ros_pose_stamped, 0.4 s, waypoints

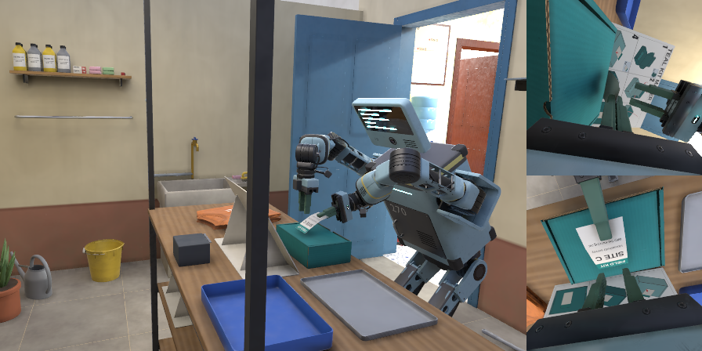R 604 1 177, 0 0 -100, -1 100 0, 30. L 531 2 143, 95 0 -31, 31 0 95, 0. Base. Camera 1298 1266 560, -38 -91 -18, -92 38 3
right_pose: {position: {x: 0.6039, y: 0.0013, z: 0.1767}, orientation: {x: -0.003, y: 1.000, z: 0.002, w: 0.002}}
right_gripper: {position: 0.0301}
left_pose: {position: {x: 0.5309, y: 0.0016, z: 0.1431}, orientation: {x: 0.572, y: 0.571, z: 0.417, w: 0.416}}
left_gripper: {position: 0.0004}
base: {forward: 0.0000, left: 0.0000, turn_left: 0.000}

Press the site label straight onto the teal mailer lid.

right_pose: {position: {x: 0.6044, y: 0.0002, z: 0.1504}, orientation: {x: -0.003, y: 1.000, z: 0.002, w: 0.002}}
left_pose: {position: {x: 0.5307, y: 0.0021, z: 0.1165}, orientation: {x: 0.572, y: 0.571, z: 0.416, w: 0.416}}
left_gripper: {position: 0.0000}
base: {forward: 0.0001, left: -0.0002, turn_left: 0.000}
